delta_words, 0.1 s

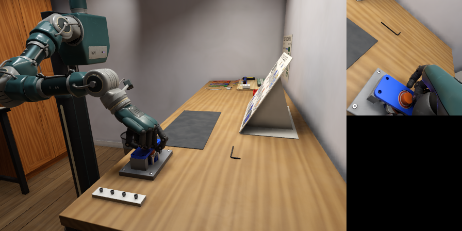R -91 275 567, -2 100 4, 95 3 -32, 33, tips 15 14 109, 16 79 109, 7 44 69, -10 41 60, -21 39 55. Base. Camera 318, -2 30 96, 100 6 0

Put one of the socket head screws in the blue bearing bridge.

R up 6 open 1t500500500i500500500m500500504r500500503l501499502 B500500500
